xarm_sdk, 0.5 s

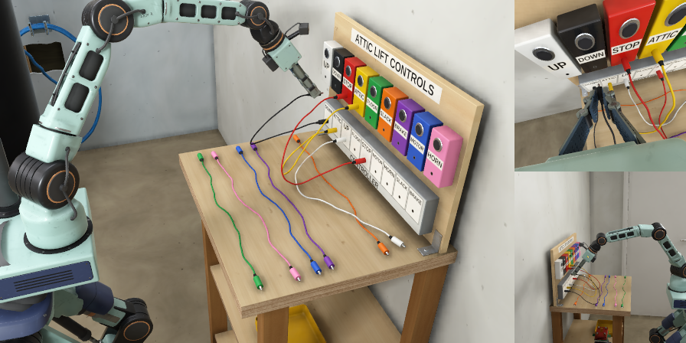R 730 197 200, 61 0 -79, 1 -100 1, 13. Base. Camera 159 -1032 823, 27 79 -55, 95 -32 0
arm.set_servo_cartesian([729.9, 196.5, 200.2, 179.6, -37.5, 0.5])
arm.set_gripper_position(78)
base.move(0.0, 0.0, 0.0)

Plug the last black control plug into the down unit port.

arm.set_servo_cartesian([747.7, 196.0, 198.6, 179.9, -38.2, 0.4])
arm.set_gripper_position(0)
base.move(0.1, 0.0, 0.0)
